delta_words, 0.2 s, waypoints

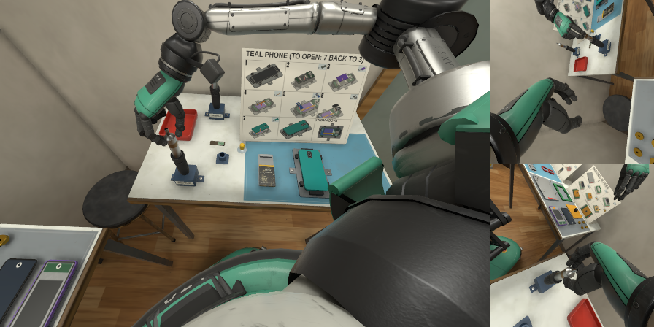R -160 309 283, 0 100 0, -84 0 -55, 24, tips 16 28 124, 24 66 125, 7 67 125, -10 43 56, -22 42 51. L -484 198 115, -30 91 30, -70 1 -71, 32, tips 15 -23 124, 24 -70 125, 6 -71 125, -10 -40 66, -21 -39 59. Base. Head -32 51. Camera 1313, 4 83 56, 100 -5 0

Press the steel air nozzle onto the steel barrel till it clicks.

R up 30 tipaway 1 tipright 1 open 46t499477500i499524501m499523500r500497508l501498506 L down 1 tipaway 0 close 1t500500500i500499500m500499501r500499498l500500500 B500500500
